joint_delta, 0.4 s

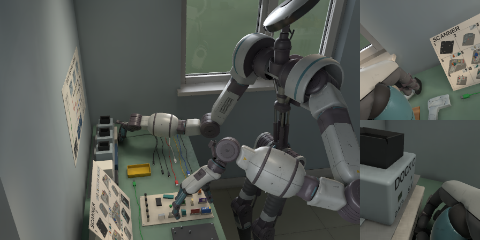R joints 20 15 32 74 -30 -64 91, 562 -760 742, 37 -17 -91, -34 -94 4, 0, tips 23 45 133, 29 71 136, 9 56 79. L joints 42 57 -38 123 41 -81 48, 604 273 1053, 0 0 -100, -100 0 0, 119, tips 21 14 152, 30 -130 154, 6 -130 154. Torso joints 569. Base. Camera 1069 1058 1911, -40 -78 -49, -89 46 1

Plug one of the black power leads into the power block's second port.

R501500499499500499498500t501502499i500498499m500500500 L500499499498500501499500t500500500 B500500500
